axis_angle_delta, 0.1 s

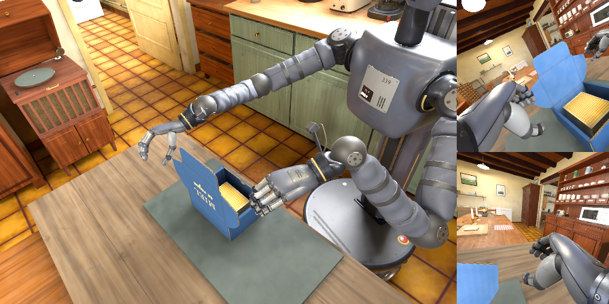R 826 -140 151, 57 40 -71, 81 -39 43, 42, tips 15 18 124, 21 75 125, 4 76 125, -12 76 122, -27 78 109. L 628 174 178, 44 -22 -87, -89 1 -45, 48, tips 15 -12 125, 21 -76 126, 4 -76 125, -13 -76 122, -27 -81 109. Base. Camera 853 574 766, -26 -69 -68, -90 42 -9

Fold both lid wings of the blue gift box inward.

right position: 0.1 0.7 -0.1; gripper: 4.2; thumb: 0.0 0.0 0.0; index: 0.0 -0.1 0.0; ring: 0.0 0.0 0.0; little: 0.0 -0.1 0.0
left position: 1.1 2.4 -0.3; rotation: -0.37 -0.20 0.91 16.5; gripper: 3.9; thumb: 0.1 -1.1 -0.1; index: 0.0 0.8 -0.1; middle: 0.0 0.4 -0.1; ring: 0.0 0.0 0.0; little: 0.0 0.4 0.0
